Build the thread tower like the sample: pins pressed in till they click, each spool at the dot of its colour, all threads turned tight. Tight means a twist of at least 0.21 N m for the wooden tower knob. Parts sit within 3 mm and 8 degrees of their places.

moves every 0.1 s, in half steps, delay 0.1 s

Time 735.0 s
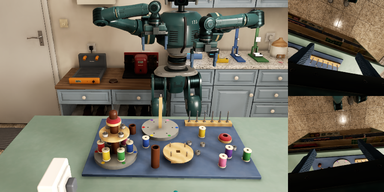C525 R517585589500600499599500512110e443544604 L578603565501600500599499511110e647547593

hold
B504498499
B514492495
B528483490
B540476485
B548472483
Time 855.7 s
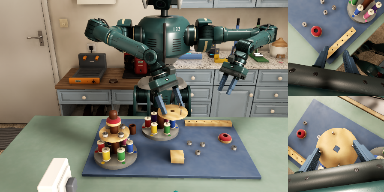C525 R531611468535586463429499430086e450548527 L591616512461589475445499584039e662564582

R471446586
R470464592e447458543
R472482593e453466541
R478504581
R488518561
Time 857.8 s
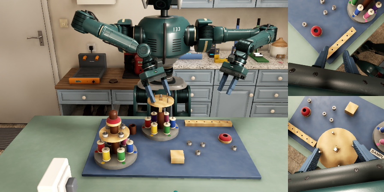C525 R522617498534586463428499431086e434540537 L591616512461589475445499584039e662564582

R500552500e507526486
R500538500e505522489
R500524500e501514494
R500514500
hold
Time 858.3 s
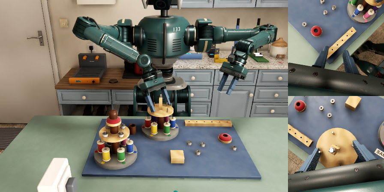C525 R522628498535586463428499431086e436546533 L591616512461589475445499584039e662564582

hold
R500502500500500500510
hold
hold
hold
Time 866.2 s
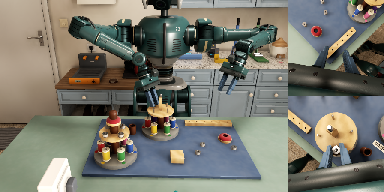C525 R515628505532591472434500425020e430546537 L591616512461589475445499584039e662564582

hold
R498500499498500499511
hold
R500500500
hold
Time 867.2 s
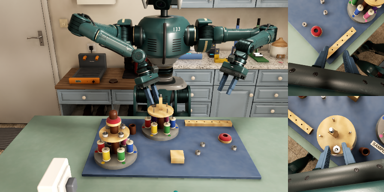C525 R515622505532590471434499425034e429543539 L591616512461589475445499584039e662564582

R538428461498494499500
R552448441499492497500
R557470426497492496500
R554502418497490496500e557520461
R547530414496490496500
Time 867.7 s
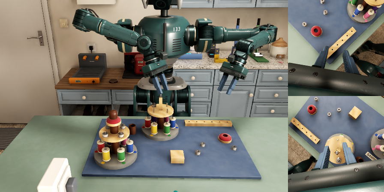C525 R525607493535590472438499422034e437539536 L591616512461589475445499584039e662564582

R541556418496490496500
R537572422496490494500
R540582428496490496500
R543584436496490496500
R551586443497492496500
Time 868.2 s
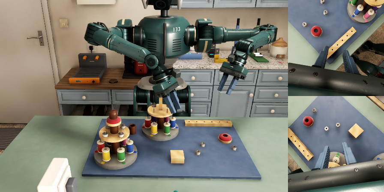C525 R537620473541587473446500416034e451553526 L591616512461589475445499584039e662564582

R553584448
R551580456
R545570464
R535556475
R523540485
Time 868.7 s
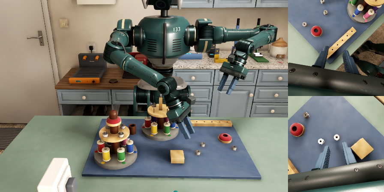C525 R550641461543586475449501414034e470572521 L591616512461589475445499584039e662564582

R511522492
R504510496
hold
hold
hold
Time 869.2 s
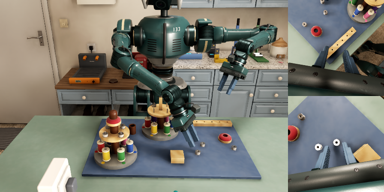C525 R554646458543586474448500414034e476577522 L591616512461589475445499584039e662564582

R507518495
R517538488
R521544488
R519534489
R510522494
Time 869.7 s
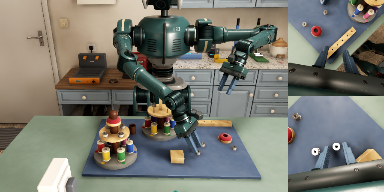C525 R557653456543586474448500414034e482583524 L591616512461589475445499584039e662564582

R506512496
hold
hold
hold
R498500499500500500466
hold
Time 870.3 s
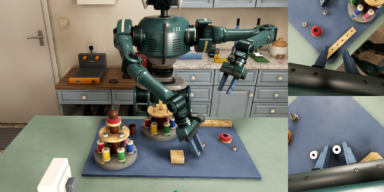C525 R558655456543586474448500414034e487586525 L591616512461589475445499584039e662564582

hold
hold
hold
hold
R500492500
R497476501500498500500
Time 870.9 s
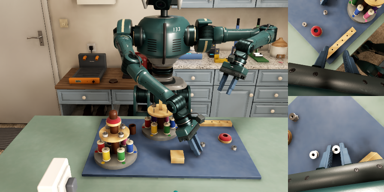C525 R558655456543586474448500414020e487586525 L591616512461589475445499584039e662564582

R490456506500492500500
R475438514500484500500
R459428524500478500500
R450424533500472500500
R442426540500468500500
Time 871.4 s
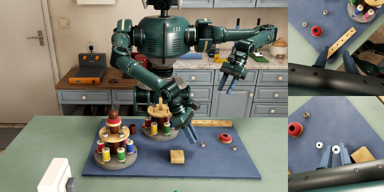C525 R552641459546586479459499409020e475577522 L591616512461589475445499584039e662564582

R437432545501466498500
R432442551503466499500e411466512
R428450556502466501500
R426458559502468501500
R424466563502474501500
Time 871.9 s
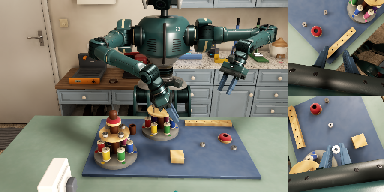C525 R534625471550586493487499401020e451567524 L591616512461589475445499584039e662564582

R428472565502482501500
R436480566
R449488562
R462500555
R477508538
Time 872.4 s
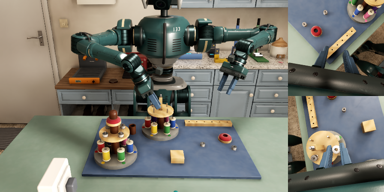C525 R517620488550587498498499400020e430564533 L591616512461589475445499584039e662564582

R488514521
R496514509
hold
R500502500
hold
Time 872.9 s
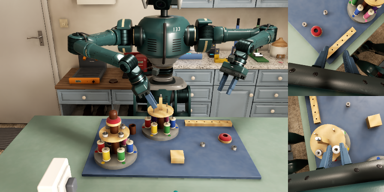C525 R515622492550587499498500400020e426564536 L591616512461589475445499584039e662564582

hold
R500504500
R500510500
R500514500
R500514500
R500518500
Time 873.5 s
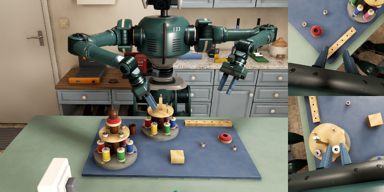C525 R515624492550587499498500400020e426565536 L591616512461589475445499584039e662564582

R500522500
R500518500
R500512500
Re500498500
hold
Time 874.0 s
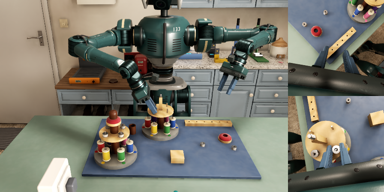C525 R515628492550587499498500400020e426567536 L591616512461589475445499584039e662564582

hold
hold
R500500500500500500511 L496506491500500500495
L491514478
L480530459
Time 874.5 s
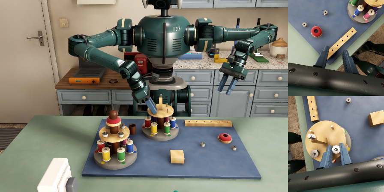C525 R515628492550587499498500400024e426567536 L590617511461589475445499584034e662563581

R499496497 L470544443500502500500
R498482499 L462556432499504502500
R493466501 L457562425499504502500
R481456506 L451562424498506504500
R464454513 L448562425496506503500
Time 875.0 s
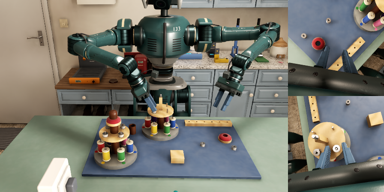C525 R514624492550587499498500400031e425565536 L581630495460588477448499585034e655558562

R441458524500506500500 L445560426496506503500
R420466534500514500500e434480565 L446556429497506501500e435520419
R408476537500522500500 L454546435499504502500e441520435
R403484539502528501500 L464534442499502502500
R401492538501534503500 L474522458
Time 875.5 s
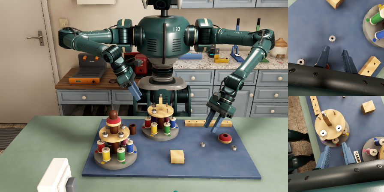C525 R495614499549587492486499401031e412561550 L569645477457587478452498588034e639563540

R402500536501536503500 L484514474
R403504534501536503500 L493506487
R401504533501536503500
R401502533501534503500
R403502532502530501500
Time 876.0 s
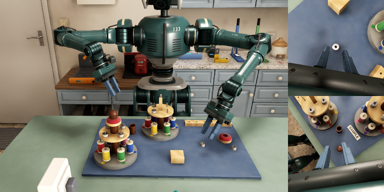C525 R468614508543588477455499411031e397564576 L566647472457587478452499588034e634566535

R416502530502524501500
R432504524502516501500
R454504517502508501500
R470504510
R487502504
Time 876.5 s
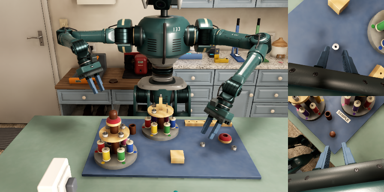C525 R450615514538588472441500419031e394568597 L566647472457587477452499588034e634566535

hold
hold
hold
L491520496
L482540491
L479546489500502500500
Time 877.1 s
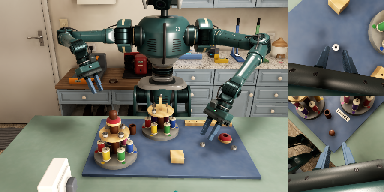C525 R449615514538588472441499419031e394568598 L564650471457587478452499588034e633567534

L483534489
R500500500 L490520493
L495510497
hold
hold
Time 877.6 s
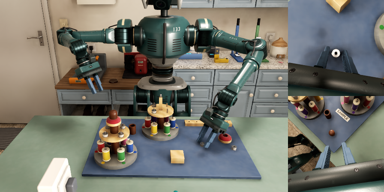C525 R449615514538588472441500419031e394568598 L561656469456587478453499588034e628572531

hold
L500500500500500500467
hold
hold
hold
hold
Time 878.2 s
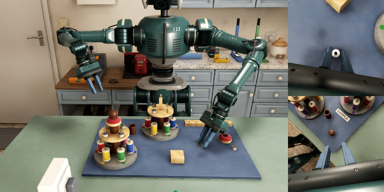C525 R449615514538588472441500419031e394568598 L561657469456587478453499588020e628572531

hold
L500490500
L497474501
L490454511
L475438528
L463428542
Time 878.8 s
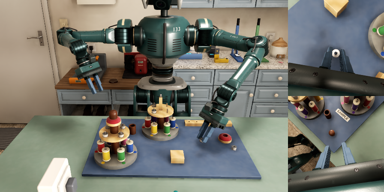C525 R449615514538588472441500419031e394568598 L560650471456587478453499588020e629569532

L453422550500500500500
L446424554e496434507
L443426556
L437430558
L434438561
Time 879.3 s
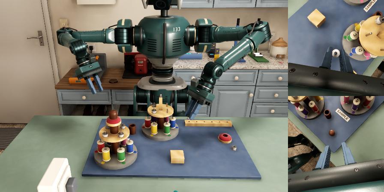C525 R449615514538588472441500419031e394568598 L547630484457587477453500588020e629553533

L432446564
L433458567
L439478564
L449500557
L465514543e468486488
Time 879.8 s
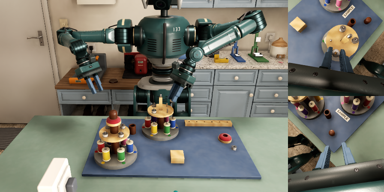C525 R449615514538588472441500419031e394568598 L530619501457587477453500588020e621541532

L483520525
L493516510
L498510504
L500504500
hold
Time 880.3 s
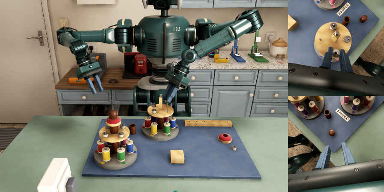C525 R449615514538588472441500419031e394568598 L526623506456587477453499588020e616540530

hold
L501504498
L501508498
L500512500
L500514500
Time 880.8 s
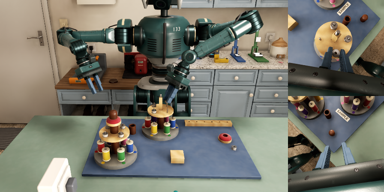C525 R449615514538588472441500419031e394568598 L526624505457587477453499588020e616541530

L499518502
L499520502
L499518502
L500512500
hold
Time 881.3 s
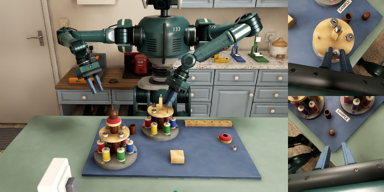C525 R449615514538588472441500419031e394568598 L526629506456587477453499588020e615544528

hold
hold
L500500500500500500511
hold
hold
hold
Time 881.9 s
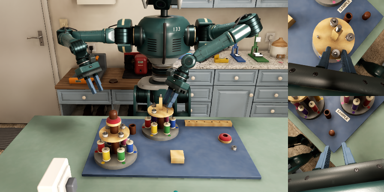C525 R449615514538588472441500419031e394568598 L526629506456587477453499588031e615544528

L500492500
L501478498
L513472493
L530478484e526484520
L555492470500500500503
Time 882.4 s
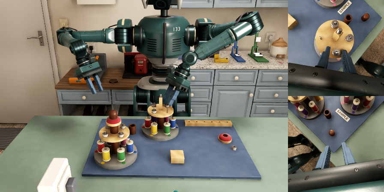C525 R449615514538588472441500419031e394568598 L528625505456587477453499588031e617542529

L575502457
L588512448
L592518445
L592524445e553534529
L590530444e544536524
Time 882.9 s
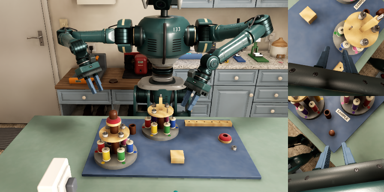C525 R449615514538588472441500419031e394568598 L549627493456587477453499588034e631547537

L588536445e537538521
L588540445
L589542446
L587542447
L586542449
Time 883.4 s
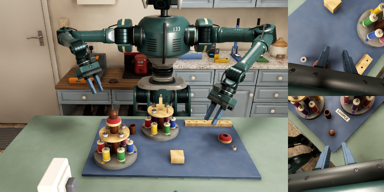C525 R449615514538588472441500419031e394568598 L572637479456587478453499588034e641557542

L586540449
L582534456
L572528464
L554518473
L537514480
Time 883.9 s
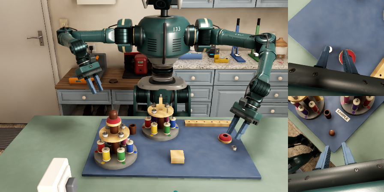C525 R449615514538588472441500419031e394568598 L593646467456587478453499588034e643568543

L519508489
L506504496
hold
L500500500
hold
L495510497
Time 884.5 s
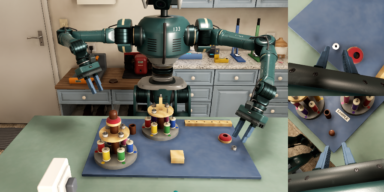C525 R449615514538588472441500419031e394568598 L597647465456587478453499588034e643570543

L484528492
L479540489
L480540490
L486528493
L491516496e489504490
